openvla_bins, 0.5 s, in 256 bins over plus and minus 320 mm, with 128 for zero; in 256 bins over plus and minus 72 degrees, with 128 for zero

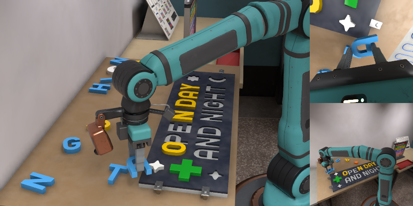R -48 147 1090, 0 88 47, 33 44 -83, 51. Base. Camera 718, 0 -88 -47

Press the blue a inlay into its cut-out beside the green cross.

174 117 153 128 70 97 95 128 128 128
